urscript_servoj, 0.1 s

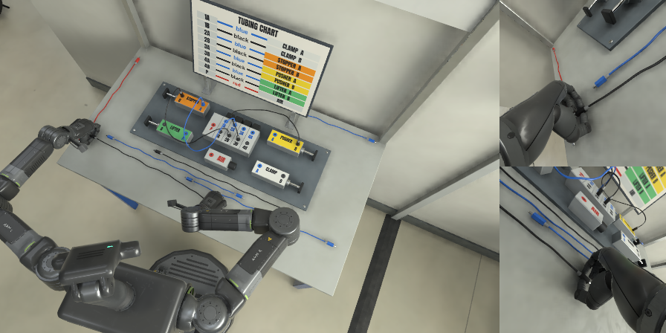R joints 87 28 -103 128 41 -101 113, 390 -89 816, -1 -8 -100, 97 -22 1, 4, tips 17 32 106, 18 60 107, 7 43 74, -10 40 66, -22 39 59. L joints 78 75 -86 83 84 -40 -3, 539 491 816, 2 8 -100, -98 20 0, 4, tips 17 -33 107, 18 -60 107, 7 -44 74, -10 -40 66, -21 -39 60. Torso joints 234. Base. Camera 114 -304 2094, 35 9 -93, 27 -96 0
servoj([1.5223, 0.4912, -1.8039, 2.2427, 0.7210, -1.7676, 1.9748]) # right
rq_move(243) # right
set_thumb([0.017, 0.032, 0.106]) # right
set_index([0.018, 0.060, 0.107]) # right
set_middle([0.007, 0.043, 0.074]) # right
set_ring([-0.010, 0.040, 0.066]) # right
set_little([-0.022, 0.039, 0.059]) # right
servoj([1.3654, 1.3007, -1.4932, 1.4478, 1.4616, -0.6955, -0.0507]) # left
rq_move(244) # left
set_thumb([0.017, -0.033, 0.107]) # left
set_index([0.018, -0.060, 0.107]) # left
set_middle([0.007, -0.044, 0.074]) # left
set_ring([-0.010, -0.040, 0.066]) # left
set_little([-0.021, -0.039, 0.060]) # left
set_torso([0.234])
set_base([0.000, 0.000, 0.0000])

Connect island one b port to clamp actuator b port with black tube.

servoj([1.5200, 0.4906, -1.8063, 2.2406, 0.7220, -1.7652, 1.9737]) # right
rq_move(252) # right
set_thumb([0.017, 0.034, 0.106]) # right
set_index([0.018, 0.057, 0.108]) # right
set_middle([0.007, 0.044, 0.073]) # right
servoj([1.3643, 1.3008, -1.4944, 1.4476, 1.4610, -0.6966, -0.0512]) # left
rq_move(246) # left
set_thumb([0.017, -0.033, 0.106]) # left
set_ring([-0.010, -0.041, 0.065]) # left
set_base([0.000, 0.000, 0.0004])
